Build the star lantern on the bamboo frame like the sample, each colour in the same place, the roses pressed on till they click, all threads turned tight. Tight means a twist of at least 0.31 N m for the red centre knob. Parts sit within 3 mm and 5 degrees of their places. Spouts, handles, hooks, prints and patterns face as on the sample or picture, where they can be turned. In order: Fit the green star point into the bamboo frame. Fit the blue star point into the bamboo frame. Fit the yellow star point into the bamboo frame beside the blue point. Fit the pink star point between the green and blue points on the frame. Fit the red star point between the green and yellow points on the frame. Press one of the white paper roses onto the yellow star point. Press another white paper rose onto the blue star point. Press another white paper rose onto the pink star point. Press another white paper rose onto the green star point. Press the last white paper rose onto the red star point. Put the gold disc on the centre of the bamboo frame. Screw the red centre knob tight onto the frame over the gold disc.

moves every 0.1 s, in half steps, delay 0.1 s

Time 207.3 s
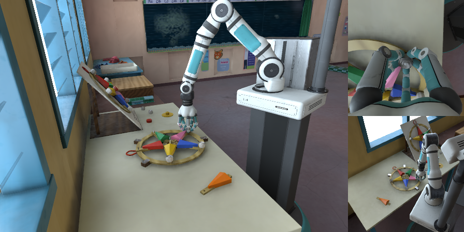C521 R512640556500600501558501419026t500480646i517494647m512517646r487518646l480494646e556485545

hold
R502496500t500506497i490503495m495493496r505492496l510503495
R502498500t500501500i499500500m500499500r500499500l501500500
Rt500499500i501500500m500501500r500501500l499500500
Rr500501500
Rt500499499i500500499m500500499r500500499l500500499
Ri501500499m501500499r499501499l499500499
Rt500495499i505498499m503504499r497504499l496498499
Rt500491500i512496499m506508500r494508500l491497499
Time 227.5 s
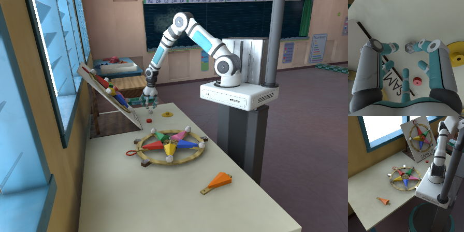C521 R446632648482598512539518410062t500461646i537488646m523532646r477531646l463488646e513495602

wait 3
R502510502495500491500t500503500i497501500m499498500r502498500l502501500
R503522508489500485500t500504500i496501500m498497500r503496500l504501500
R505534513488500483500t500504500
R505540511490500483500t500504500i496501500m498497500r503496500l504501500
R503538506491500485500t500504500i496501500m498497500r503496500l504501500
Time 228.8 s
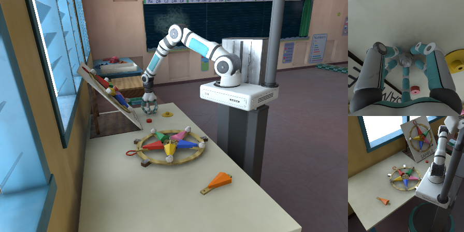C521 R448646651500600500541500409042t500472646i528491646m518525646r484522647l472491646e505510609

Rt500504500i496501500m498497500r503496500l504502500
Rt500504500i496501500m498497500r503496500l504502500
Rt500504500i496501500m498497500r503496500l504501500
Rt500504500i496501500m498497500r503496500l504501500
Rt500504500i496501500m498497500r503496500l504501500
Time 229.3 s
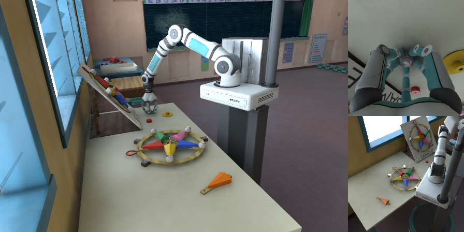C521 R448646651500600500541500409032t500477646i523493647m516521646r487518647l477493646e505510609

Rt500499500i499500500m497497500r500500499l504501500
R502498498m497497500r500500499l504501500
R502486498m497497501l500500499
R500472498t500503499i496501498m499498499r503496498l503501498
R502454496t500508497i489504495m495493495r507490495l510503495
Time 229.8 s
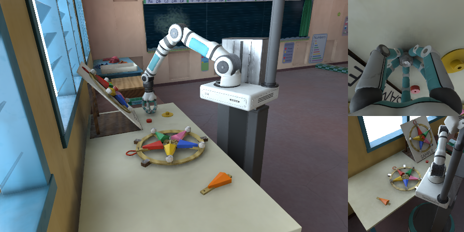C521 R448644651500600500541500409030t500476647i523492647m513518647r487518647l479493647e506509609

R507438493502500500500t500513494i483506491m491487491r511485491l516506491
R517428474505500507500t500513494i481506490m489486490r511484490l518506490
R529428451509498513500r511485490
R539442432514498522500i482507490
R544458418515498526500m490487491
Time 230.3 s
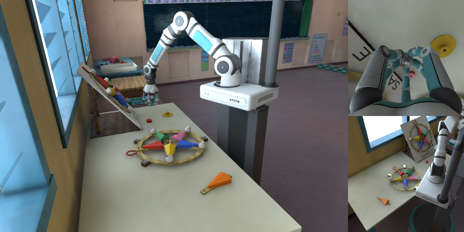C521 R452627644492600506541509409025t500479646i521492646m512517646r488516646l481494646e514494601

R548472406513496525500
R549484396508494521500
R546492388501496508500
R540496385494496497500
R532500383491494491500
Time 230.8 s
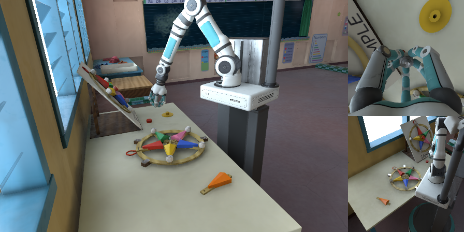C521 R464621616475596513542523412025t500479646i521493646m512517646r488516646l481494645e528476585

R526500382489494491500
R518500381489492493500
R512500379491492493500
R506500378492494495500
R498498379492494497500
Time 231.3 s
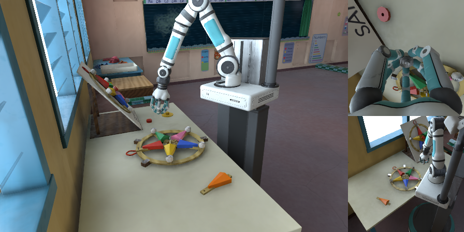C521 R469621583481598504549513414025t500479646i521493646m512517646r488516646l481494645e531472572

R490500378492494499500i483508490m491487492r512485490l517504491
R484500380492494501500
R478500381492494503500
R472500383493494505500
R464500384494494503500
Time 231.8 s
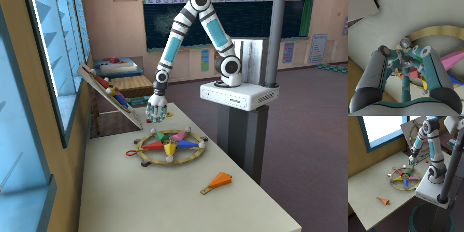C521 R466622549479598498553509416025t500479646i521493646m512517646r488516646l482494646e530472559

R457500385494494497500
R451506388497494490500
R447512392502496480500
R448518402505496474500
R452526417506498477500
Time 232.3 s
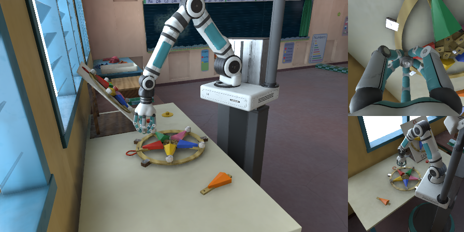C521 R452624516492600497558503419025t500479646i521493646m512517646r489516646l482494646e517483542

R464536442506498484500
R479544468503498492500
R491540487
R498530498498500500500
R502516502
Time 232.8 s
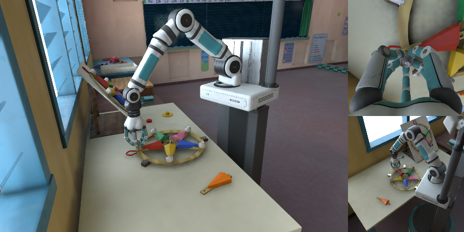C521 R446634507500600501559501419025t500479646i521493646m512517646r488516646l482494646e508494535

hold
Rt500512494i483509490m491488493r512485489
hold
hold
hold
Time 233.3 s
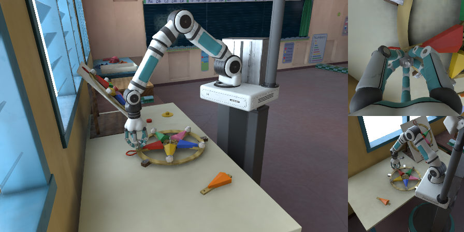C521 R446636507500600500559500419025t500480646i521494646m512518646r489516646l482494645e507495535

hold
R500498504
hold
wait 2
R502502502500500498500
R502504504
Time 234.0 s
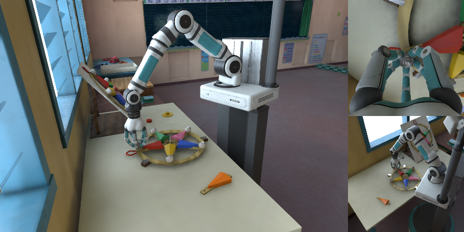C521 R446636507500600500559500419025t500480646i521494646m512518646r489516646l482494645e506495535

R500504504
R500502502
R502504500
R502506500r513485489
R500508502
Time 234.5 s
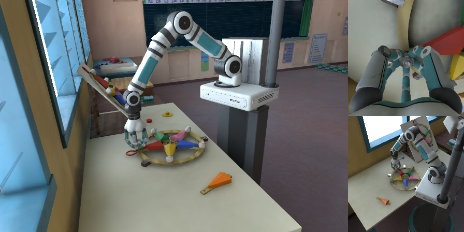C521 R446637507501600500559500419025t500480646i521494646m512517646r489516646l482494645e505496535

R500512502
R502512500
R502508500
R502506500
hold
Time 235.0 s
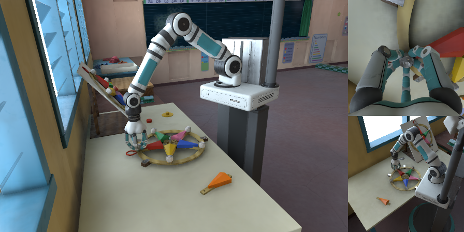C521 R446640508501600500559500419025t500480646i521494646m513517646r489517646l482495645e504498534

hold
R502512500
R502516500
R502522500t500511494i482506490m490487490r510485490l516505491
R502526500
R502526500
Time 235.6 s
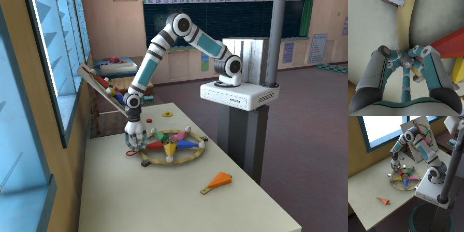C521 R446640508501600500559500419025t500480645i521493646m513517645r489516645l482495645e504499534

R502528500
hold
R502526500
R502518500
R504508500
R502500500
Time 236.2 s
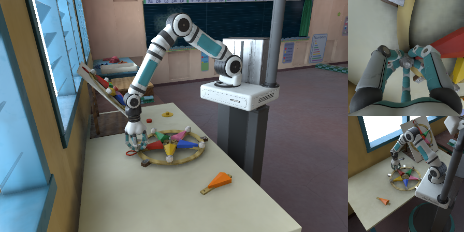C521 R446640508500600500559500419025t500480645i521493645m513517645r489516645l482495645e504499534

R502494500
R502492500
hold
R502494500
hold
Rt500509496i486505493m492490494r508488493l512504493
R502496500t500503499i495502498m497496498r503496498l504501498
R502500500t500499500i501500500m500501500r500501500l499500500
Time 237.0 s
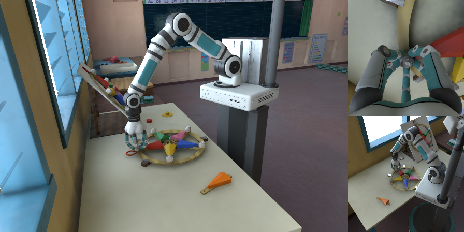C521 R446640508501600500559500419026t500479646i521492646m513517645r489516645l482495645e504498534

hold
Rm501501500r500501500
Rt500499500i501500500r500501500l500500499
Rt500497500i502499500m502502500r498502500l498499500
Rt500492500i507498500m504506500r494507500l491497500
R502498500t500488500i511497500m506509500r492510500l485495500
R502494502m506509501r493509501l487495501
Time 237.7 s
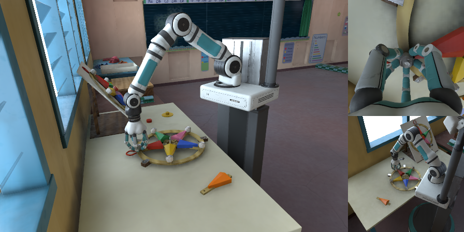C521 R446640507501600500559500419034t500474646i525491646m515520646r486520646l478493646e504498534

R500490502r495506501l492497501
R500482502
R502470502
R504452504r499501500
R507438511t500499501
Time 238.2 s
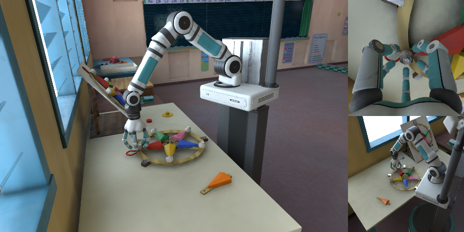C521 R446636507501600500559500419055t500464646i535489646m521529646r479529647l466489646e506496535

R520436536497502508500
R536442564494502518500
R547456587491504525500
R554472602491506529500
R553486612496506522500
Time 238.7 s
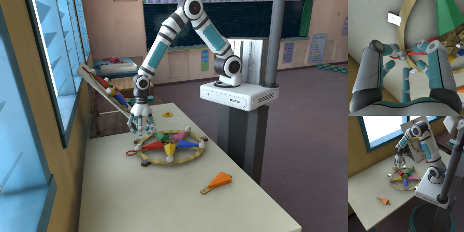C521 R454620523485599495556504418057t500463647i535489646m521529646r479529647l466489647e524476549

R549494613501508510500
R545498615504508500500
R542500617507508495500
R538500618507510491500
R534500620507510493500
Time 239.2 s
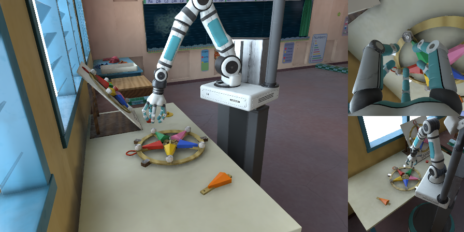C521 R466619552479598497551508414057t500463647i535489646m521529646r479529647l466489647e532471559

R530500620507508495500
R526498621507508495500
R522498623506510497500
R520500623506510499500
R516500624508510501500
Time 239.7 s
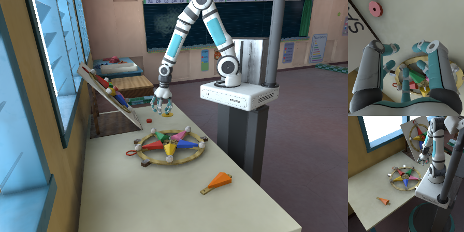C521 R474619585483599503543510410057t500463647i535489646m521529646r479529647l466489647e536470571

R511500626508508503500
R508504623508508499500
R504510621506508497500
R499520610505506494500
R496528598501504492500
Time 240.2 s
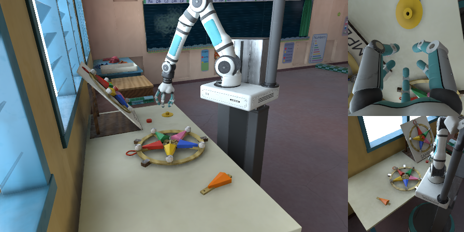C521 R477621622484598510536515408057t500463647i535489646m521529646r479529647l466489647e533475587

R497534574499504494500
R497538548
R498534524500502498500
R499526510
R500512502
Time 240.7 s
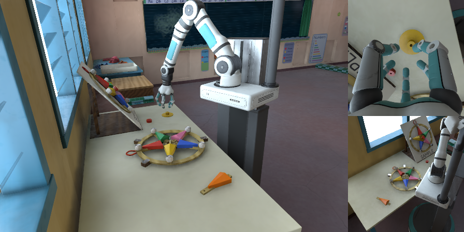C521 R477630637488599509534512407057t500463647i535489646m521529646r479529647l466489647e526482597

hold
hold
hold
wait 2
R502500496
hold
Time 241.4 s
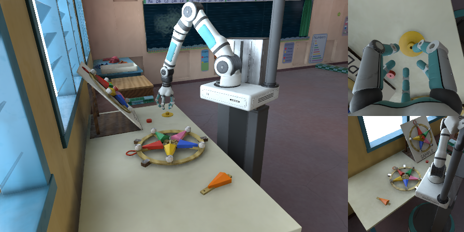C521 R476631637489599509534512407057t500463647i535489646m521529646r479529647l466489647e525483598

R500498498
hold
R500498498
hold
R504504500498500498500t500504500i498501501m498497500r502497500l503501500
R507516507495500493500t500506500i497501501m497496500r503496500l505501500
R509528511491500489500i496501500r503496500
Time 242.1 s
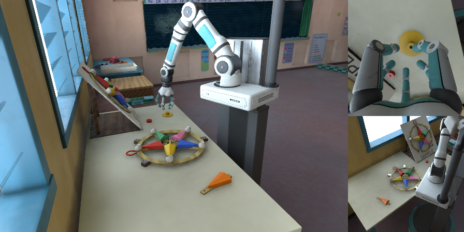C521 R477632637489599509534512407056t500464647i535489646m521529647r479529647l466489647e525483598

R511538509491500487500t500506500i495502500m497496500r503496500l505501500
R509540509493500489500t500506500i495502500m497496500r503496500l505502500
R507538507495500493500t500506500i495502500m497496500r503496500
R506528503496500496500t500506500i495502500m497496500r503496500l505502500
R502518500t500506500i495502500m497496500r503496500l505502500
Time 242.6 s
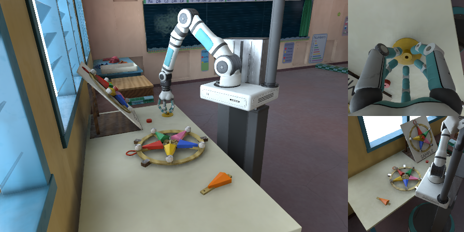C521 R479642640499600501534501406039t500474647i528491647m517523647r483523647l473491647e519491605

R500510498t500506500i495502500m497496500r503496500l505502500
R500506498t500506500i495502500m497496500r503496500l505502500
Rt500506500i494501500m497496500r503496500l505502500
Rt500506500i494501500m497496500r503496500l505501500
Rt500502500i494502500m498498500r503495500l505501500
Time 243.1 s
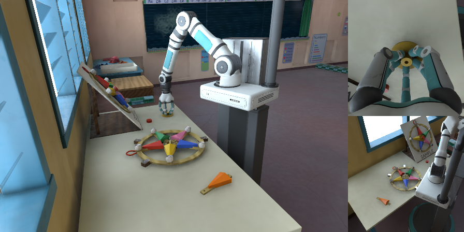C521 R479645640500600500534501406025t500482647i521493647m513518647r487518647l480494647e518494607

Rt500500499i494502500m500500499r501499500l505502500
R502500498i496501500l501500500
Rt500507497i495502497m496494497r504495497l505502497
Rt500510496i491503494m493490495r507490494l509503494
R502492498t500511495i489504493m492488494r508488493l512504493
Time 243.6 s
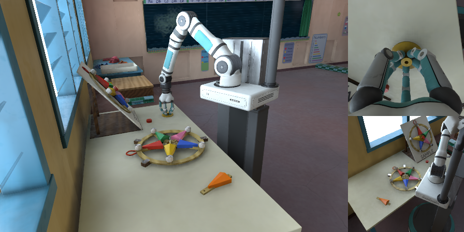C521 R479645640500600501534501406022t500484647i517494648m512517647r488517648l483495647e518494607

R502480498
R500464498t500509496i489503494m492490494
R500448498
R499432490502498502500
R496420478505496507500
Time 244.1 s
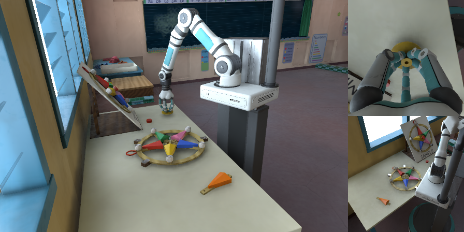C521 R479638640500600501534501406021t500485647i517495647m512516647r488516647l484495647e521489604

R491424451511496515500
R486438420516494524500
R484458398514492524500
R483478388505490515500
R483490386497490506500
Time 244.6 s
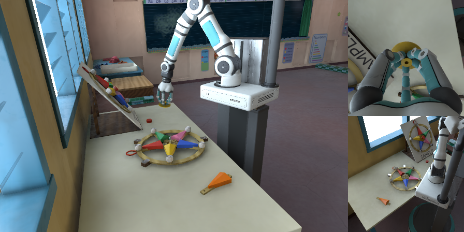C521 R476620623484598511538516409021t500485647i517495647m512516647r488516647l484495647e533474586

R486498384494490499500
R490500382492490497500
R494500383492490497500
R498500383492490497500i489502494m493490495r509489493l510505494
R504500382494490495500
